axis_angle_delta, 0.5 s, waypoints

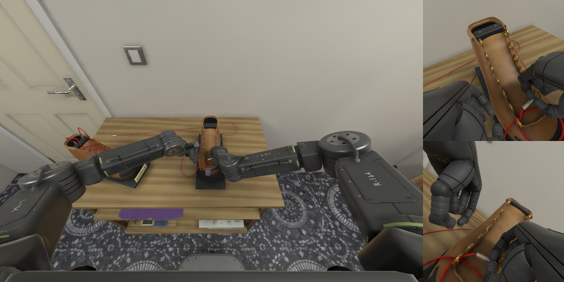R 526 -6 117, 23 22 -95, 95 15 27, 0, tips 15 31 90, 17 43 92, 6 37 54, -9 36 48, -18 35 44. L 513 64 132, -23 -38 -90, -97 -3 26, 6, tips 15 -26 91, 15 -53 92, 6 -36 62, -8 -34 55, -17 -33 50. Base. Head 0 50. Camera 132 1 715, 64 0 -77, 0 -100 0

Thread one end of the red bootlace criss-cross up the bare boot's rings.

right position: 0.5 -0.7 0.3; thumb: 0.1 0.4 -0.2; index: 0.0 -0.4 -0.2; middle: 0.0 0.0 0.0; ring: 0.0 0.0 0.0; little: 0.0 0.0 0.0
left position: 0.0 0.0 0.0; gripper: 0.7; thumb: 0.0 0.0 0.0; index: 0.0 0.1 0.0; middle: 0.0 -0.1 0.0; ring: 0.0 0.0 -0.1; little: 0.0 0.0 0.0
base: 0.0 0.0 0.0
head: -0.1 0.0
